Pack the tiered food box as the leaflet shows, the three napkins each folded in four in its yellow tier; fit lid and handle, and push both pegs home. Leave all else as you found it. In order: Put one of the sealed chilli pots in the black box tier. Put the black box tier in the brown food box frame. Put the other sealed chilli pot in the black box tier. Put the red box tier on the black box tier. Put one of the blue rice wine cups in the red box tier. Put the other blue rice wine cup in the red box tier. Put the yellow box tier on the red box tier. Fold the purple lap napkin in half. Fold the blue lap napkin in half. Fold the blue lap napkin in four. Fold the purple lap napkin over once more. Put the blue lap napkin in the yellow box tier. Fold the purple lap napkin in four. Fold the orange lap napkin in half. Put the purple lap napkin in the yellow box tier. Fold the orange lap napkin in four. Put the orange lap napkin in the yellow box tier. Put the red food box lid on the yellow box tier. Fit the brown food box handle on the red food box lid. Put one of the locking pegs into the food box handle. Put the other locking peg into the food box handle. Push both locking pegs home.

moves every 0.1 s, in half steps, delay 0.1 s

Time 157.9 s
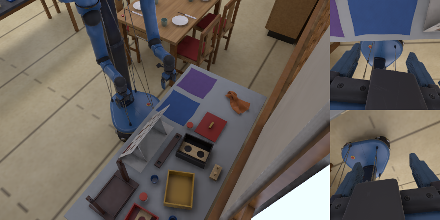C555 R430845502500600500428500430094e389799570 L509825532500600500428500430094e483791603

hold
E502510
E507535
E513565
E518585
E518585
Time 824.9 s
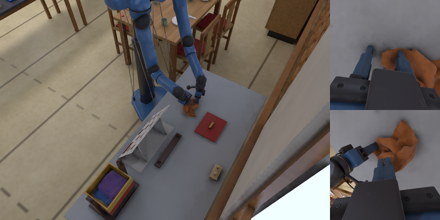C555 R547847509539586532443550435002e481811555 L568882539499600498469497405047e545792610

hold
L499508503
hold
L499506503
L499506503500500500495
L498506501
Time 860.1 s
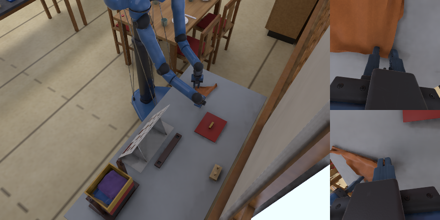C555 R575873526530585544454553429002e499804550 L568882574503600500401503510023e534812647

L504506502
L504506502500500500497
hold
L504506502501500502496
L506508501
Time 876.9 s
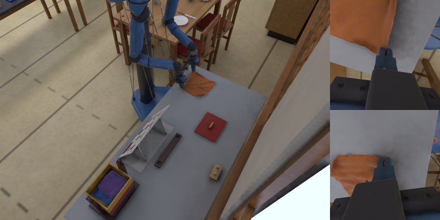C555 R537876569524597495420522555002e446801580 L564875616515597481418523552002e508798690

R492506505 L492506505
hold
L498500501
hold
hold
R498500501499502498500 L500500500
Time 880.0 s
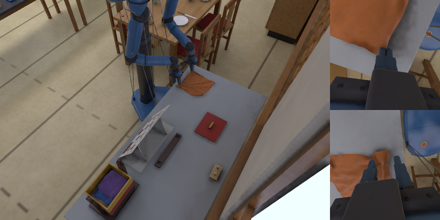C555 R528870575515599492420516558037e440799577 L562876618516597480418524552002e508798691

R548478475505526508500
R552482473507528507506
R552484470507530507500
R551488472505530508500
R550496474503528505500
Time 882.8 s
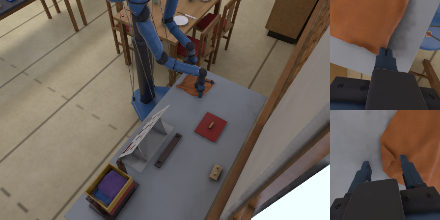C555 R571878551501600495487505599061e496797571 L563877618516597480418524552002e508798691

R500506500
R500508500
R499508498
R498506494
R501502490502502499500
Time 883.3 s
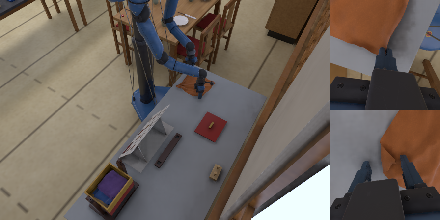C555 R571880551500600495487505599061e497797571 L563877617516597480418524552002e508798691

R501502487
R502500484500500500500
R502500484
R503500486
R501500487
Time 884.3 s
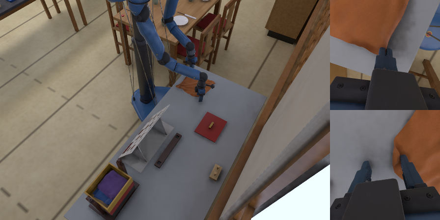C555 R572881544501600495488505599061e500795568 L563877618516597480418524552002e508798691

R501500487
R500498488
R501498490
R503500493
R501500497
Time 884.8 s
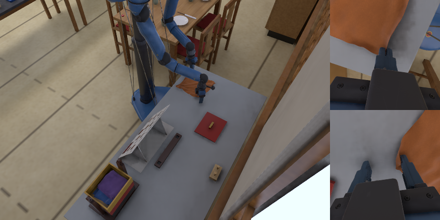C555 R573881540501600495488505599061e501794566 L563877617516597480418524552002e508798691

hold
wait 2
R501498497
R501498494
R502500492
R502500492
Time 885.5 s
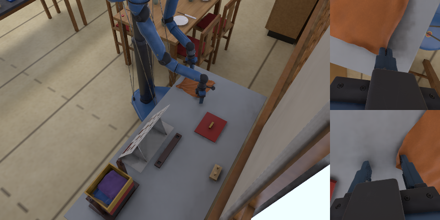C555 R573881539501600495488505599061e501794566 L563877618516597480418524552002e508798691

R501500490
R501500487
R501500487
R501498487
R501498487498498501500
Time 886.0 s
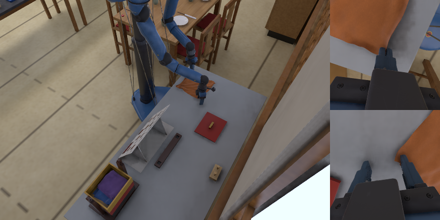C555 R573881536501600495488505599061e503793565 L563877617516597480418524552002e508798691

R503500486
R503500486500500500500
R502500484
R502500484
R503498486
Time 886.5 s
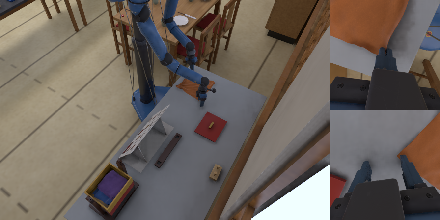C555 R574881532500600495487505599061e505792563 L563877618516597480418524552002e508798691

R501496487
R501496487
R501490490
R500482493
R501482494
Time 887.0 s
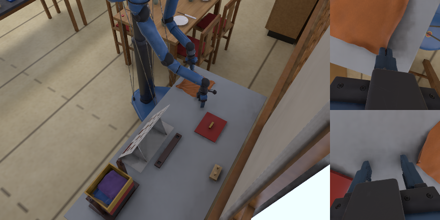C555 R574880529500600495487505599061e506791561 L563877617516597480418524552002e508798691

R501484494
R499486496
R501490497
R500494500
hold
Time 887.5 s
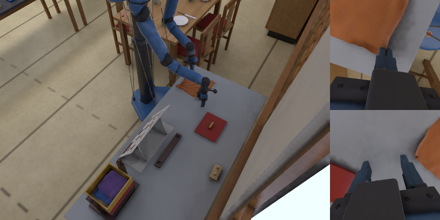C555 R574875527500600495487505599061e504792561 L563877617516597480418524552002e508798691

hold
hold
R491496508500496500500
R483492518502490499496
R473490528503486501500
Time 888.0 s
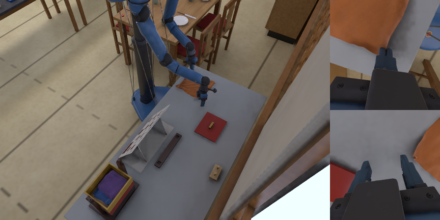C555 R573875529501600495485505599061e503792562 L563877617516597480418524552002e508798691

R465486535503482501493
R460484541503480501500
R458484545504478502496
R456486546504476502500
R454486547504476502497
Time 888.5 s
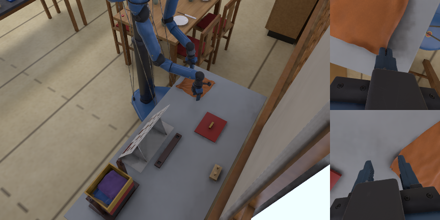C555 R563871540501600498466502594051e491798568 L563877618516597480418524552002e508798691

R454490547503476501500
R454494547503474501500
R454498547501474502500
R456500546500476500495
R456502546499476498500
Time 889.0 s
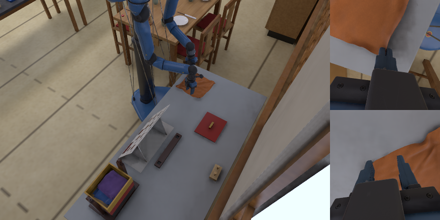C555 R549869554501600499443501582043e473802576 L563877617516597480418524552002e508798691

R454502547499474498497
R453502545500474500500
R455504544500476500497
R456504546500476500500
R456504546500476500500
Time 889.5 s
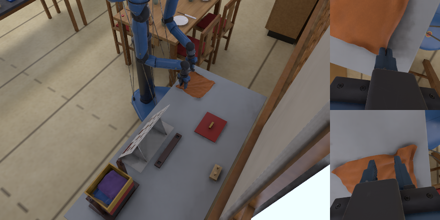C555 R537869567502600498425502566037e457802579 L563877617516597480418524552002e508798691

R460508538500482500500
R467514529500490500500
R475516521
R481516515
R488512510
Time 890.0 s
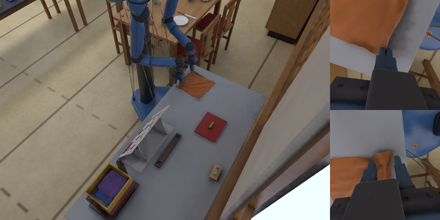C555 R529872574502600498419503558037e449802579 L562876618516597480418524552002e508798691

R493508507
R495504503
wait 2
R500500500
hold
R498502501
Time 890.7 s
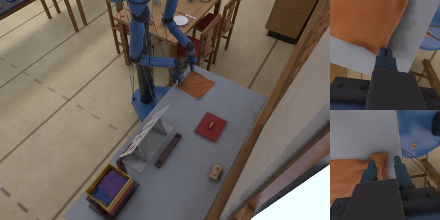C555 R528874576502600498419503559037e448801579 L563877618516597480418524552002e508798691

R499506503500502500500
R499508503500506500500
R498510501500508500500
R497514502500510500500
R496514505500510500500
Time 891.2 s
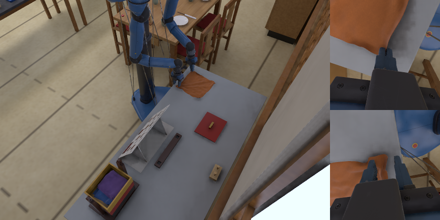C555 R527876576502600498422502562037e448801579 L563877618516597480418524552002e508798691

R498512504
R498512501502502499500
R500510500502502499500
R500508500
R500506500
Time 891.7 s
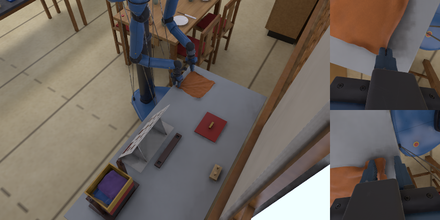C555 R527880577502600499425502566037e448801579 L563877618516597480418524552002e508798691

R500506500
R500504500
R500504500
hold
hold
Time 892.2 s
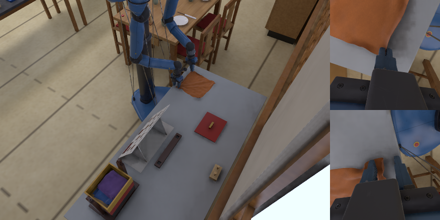C555 R527881577502600499425502566037e448801579 L563877617516597480418524552002e508798691

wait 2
R498502501
hold
R500502500
hold
R500502500
hold
R500502500
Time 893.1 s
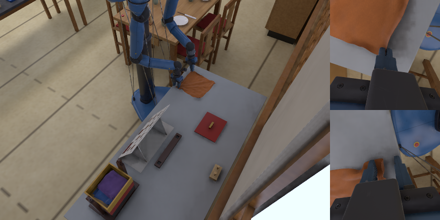C555 R527882577502600499425502566037e448801579 L563876618516597480418524552002e508798691

R502504499500500500496
hold
R502502496500500500493
R504502495
R502504496500500500497
R503504498
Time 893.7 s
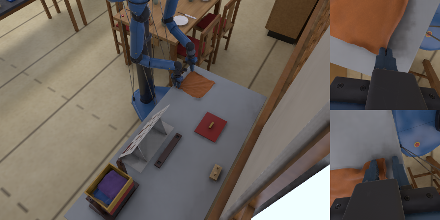C555 R527882576502600499425503566027e449801579 L563877618516597480418524552002e508798691

hold
R502504496
R504504495500500500495
hold
R502504496501500502497
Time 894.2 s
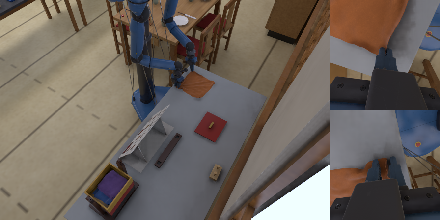C555 R528882576503600498425503566022e450802579 L562876618516597480418524552002e508798691

hold
R503504498500500500497
R503504498
R502504496500500500497
R502504496
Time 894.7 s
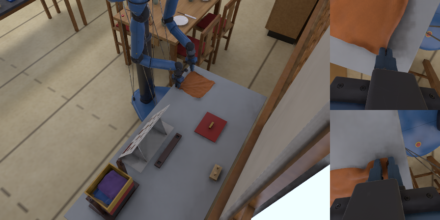C555 R529882575503600498425503566013e451802579 L562876618516597480418524552002e508798691

R503506498501500502493
R503504498501500502493
R502506496500500500500
R502506496
hold
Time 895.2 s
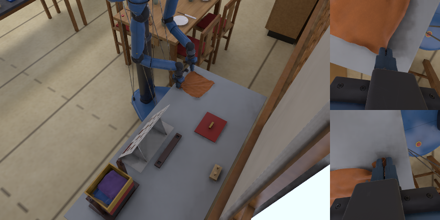C555 R530881574502600499425503566007e451802579 L562876618516597480418524552002e508798691

R501506497
hold
R499504498
hold
R499506498500500500490
hold
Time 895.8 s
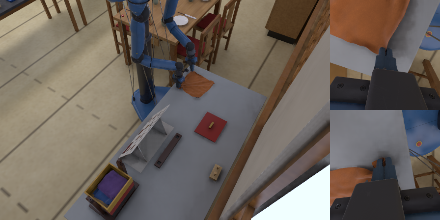C555 R530881574503600499425503566005e452802579 L562876618516597480418524552002e508798691

hold
hold
hold
hold
R497502499 L504496499
R500496500499500498500 L507492500503504501500
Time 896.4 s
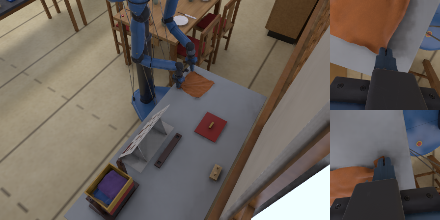C555 R530881574503600499425503566002e451802579 L563876618516597480418524552002e508798691

R504488502497498495500 L509488499504506502500
R506480506497498492500 L513486498504508502500
R507476507496498491500 L517484501505508504500
R509474506496498491500 L517482501505508504500
R509474503496498491500 L516482499507508503500
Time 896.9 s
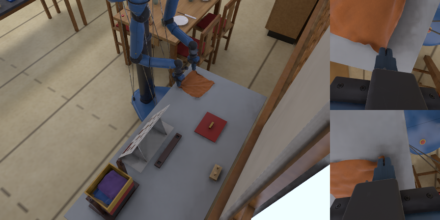C555 R532877575509599496424510565002e449801579 L566873618512598483421520558002e508799688

R508474502497498492500 L515482497507506503500
R510474501 L514482496505504504500
R512476497501500497500 L513480491503504505500
R514478493502500499500 L512480490502502503500
R513478491501500502500 L512480490504500502500
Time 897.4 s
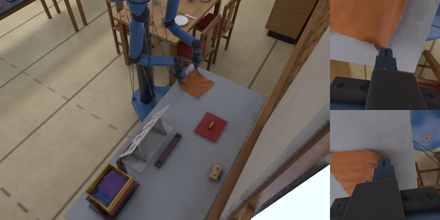C555 R535869575514599495424514564002e447801579 L570867616508599486423515562002e512801682

R512478490502500503500 L513480491505500504500
R511480488502500503500 L513482491503500505500
R512480490502498503500 L512482490502500503500
R515480490503500505500 L512482490502502503500
R514480488503500505500 L514482488502502503500
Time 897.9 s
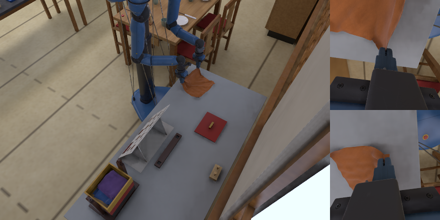C555 R538863572511599498424510564002e453802579 L574862613505599489423510563002e516802677

R516482487502500503500 L514484488503500505500
R516484487502500503500 L516484487503500505500
R516484487503500505500 L516484487505500504500
R517484486503500505500 L516486487504500502500
R517486486502498503500 L517486486502500503500
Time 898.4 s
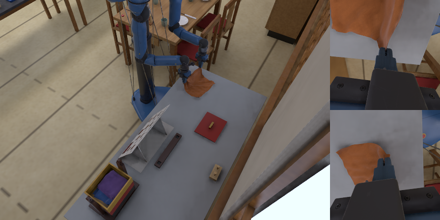C555 R542859568507600500423505564002e458803579 L578858610501600493423506563002e521803672

R517486486502498503500 L517486486502500503500
R517486486503500505500 L516488487502500503500
R516488487 L514490488503500505500
R514488488502500503500 L514488488
R511492491 L511492491502500503500
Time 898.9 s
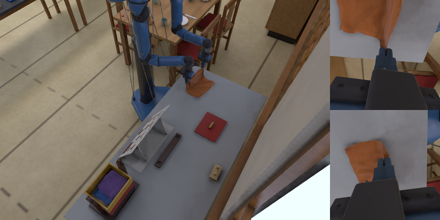C555 R547855564503600503423500564002e467803578 L583854606498600495422501563002e528803665

R508494495501500502500 L507494493
R503496498 L503496498
hold
hold
hold
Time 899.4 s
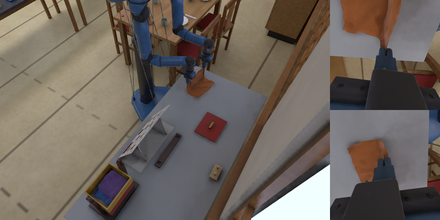C555 R548854564502600504423499564002e469803578 L584853605497600495422500563002e529803664

hold
hold
R504502495503500501500 L504502495501502502500
R507502493 L507502493
R511504491504502502500 L512504490502502503500
R514506488504504502500 L516506487502504503500
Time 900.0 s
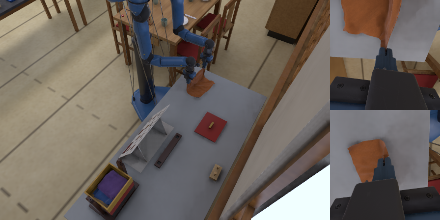C555 R549854563502600505423499564002e470803577 L584854604496600496423499564002e530803663

R516508485504504502500 L516508485502504503500
R516508485504502502500 L518510483502504503500
R516508485504502502500 L520508482502504503500
R518508483506502501500 L518508483502504503500
R516512485506502501500 L516510485501504504500
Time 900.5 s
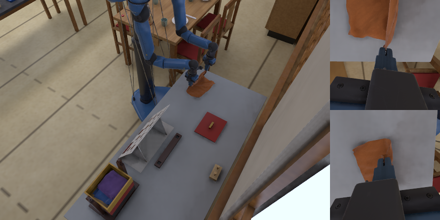C555 R554857558500600509425494566002e478802574 L590856599492600499426495567002e538801655

R515512486504502502500 L518512483501502504500
R515512486504500502500 L518512483502500503500
R517514486 L517512486502500503500
R516516487503500501500 L517514486501502504500
R516514487504500499500 L516516485501502504500
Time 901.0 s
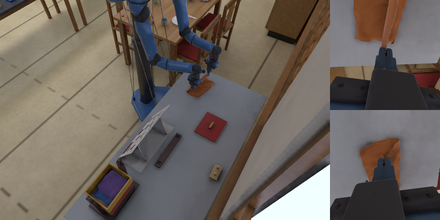C555 R558861554499599513425490566002e484800572 L594860595488599500427491568002e544799649

R515514486506500501500 L516516485501500504500
R515516486 L517514486501500504500
R514516488504500502500 L516516487501500504500
R512516490504500502500 L513518487501500504500
R512518490506500501500 L514518488501500504500
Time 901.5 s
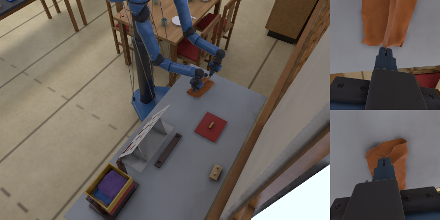C555 R562865550497598518426486565002e491798568 L599865591483599501428487568002e551796643

R512520490506498501500 L514520488501502504500
R512520490504498502500 L512520490501502504500
R512518490504500502500 L512520490502500506500
R509520492 L512520490
R507520493503500501500 L511520491502500503500
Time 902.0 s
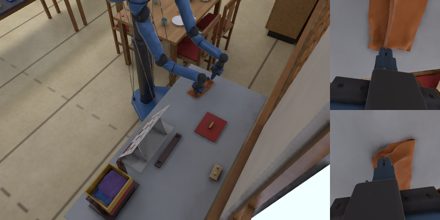C555 R566871548495598522425482564002e496796565 L602870588479598502429483568002e557792638

R504518495503500501500 L506520494
R503514498503500501500 L502518496501500502500
R502514499 L502516499
R502512499 L502514499
R500512500501500502500 L502512499501500502500
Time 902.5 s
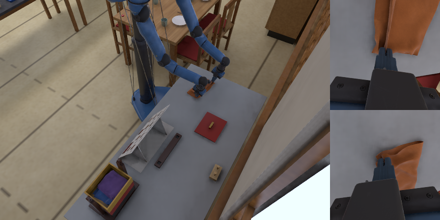C555 R567876546495597524426480564002e501794563 L604876586477597504429480568002e563787633

R500512500 L500510500
R502508499 L500508500
R502506499 L500506500
L500502500
hold
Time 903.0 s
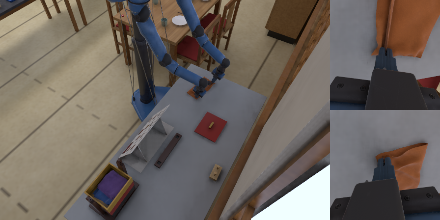C555 R567879546494597524426479564002e502793562 L604879586476597504429480568002e565785631

hold
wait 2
R499500498500500500510 L500500500500502500510
R499500498500500500506 L500500500500502500506
R499500498498500501500 L502500499
R501500497497500499507 L503502501499498498509
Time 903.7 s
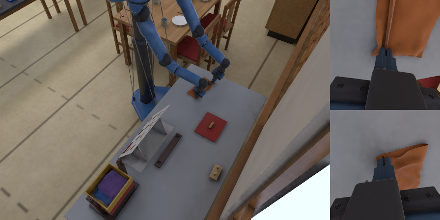C555 R567879546494597524426480564005e502793562 L604879586476597504430480568002e566785631

R504498495494500499500 L504500499498498497500
R504498495492500498506 L505500497498500494512
R507500496491500497500 L507500493496500491500
R507502493489500495500 L507500493495498489514
R511500491489502495500 L509500492498498489500
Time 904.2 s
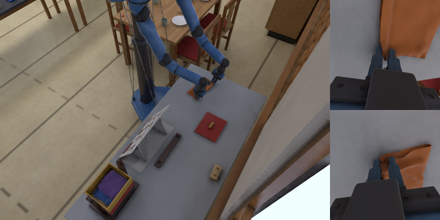C555 R568879544496598517425485565018e501794563 L606879585482598501428486568020e563787633

R511500491489502495503 L511502491498500489500
R512500490491500497500 L514500488498500489500
R511498488491500497500 L514498488498500489503
R512490490492500496500 L512490490498500489500
R507484493493500497505 L509484492497498492503
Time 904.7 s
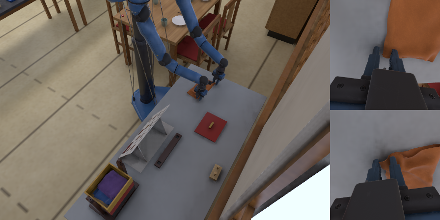C555 R571879542500600509426494566021e501794564 L609879582491600499427493568023e562788633

R504476495494502499500 L506476494498498494500
R503472498494502499503 L503472498499500496500
R503472498 L503474498499500496500
R503476498497500499500 L502476499501500497504
R502482496 L501480497501500497500
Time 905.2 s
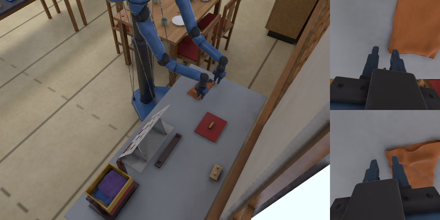C555 R573872540501600504426499567029e499795566 L611872581497600498426499567030e558791636

R502486499497500499500 L501486497
L500492500
hold
L500500500
hold
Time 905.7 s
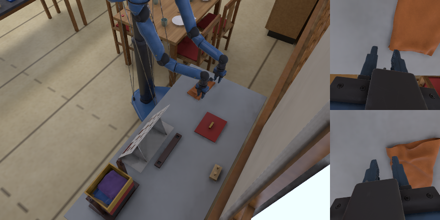C555 R573870540502600502426500567029e499795566 L611869580498600498426500567030e557791636

R500498500500498500503 L501498502
R502494506500492500500 L503492508499496498500
R503488512500486500500 L504486517499490498500
R507480517498482501500 L505478526498486497500
R507476522498476501500 L508470533499482496500
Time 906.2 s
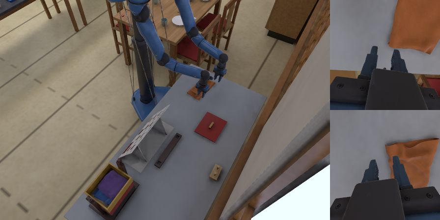C555 R574868542502600502421500562032e499795566 L612867583499600497423501564030e556792638

R509474525498472501500 L509468539499480496500
R510474529498468501504 L510466541499478496500
R514480532498468501500 L509464542498476497500
R515486533499468503500 L507464543497476495500
R516490535499468503500 L506468546498476497500
